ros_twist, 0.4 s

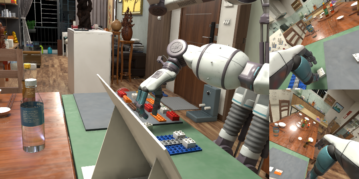R 640 -188 513, 0 0 -100, 100 0 0, 119, tips 21 -14 152, 30 130 154, 6 130 155. L 540 180 72, 2 0 -100, -86 -50 -2, 36, tips 22 -30 153, 34 -86 155, 9 -86 155. Camera 779 1088 398, -19 -95 -25, -98 18 5

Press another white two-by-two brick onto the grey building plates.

right_twist: {linear: {x: 0.000, y: 0.000, z: 0.000}, angular: {x: 0.00, y: 0.00, z: 0.00}}
right_gripper: {position: 0.119}
right_thumb: {thumb_x: 0.000, thumb_y: 0.000, thumb_z: 0.000}
right_index: {index_x: 0.000, index_y: 0.000, index_z: 0.000}
right_middle: {middle_x: 0.000, middle_y: 0.000, middle_z: 0.000}
left_twist: {linear: {x: 0.000, y: -0.005, z: -0.028}, angular: {x: -0.01, y: 0.00, z: 0.08}}
left_gripper: {position: 0.036}
left_thumb: {thumb_x: 0.000, thumb_y: 0.000, thumb_z: 0.000}
left_index: {index_x: 0.000, index_y: 0.000, index_z: 0.000}
left_middle: {middle_x: 0.000, middle_y: 0.000, middle_z: 0.000}
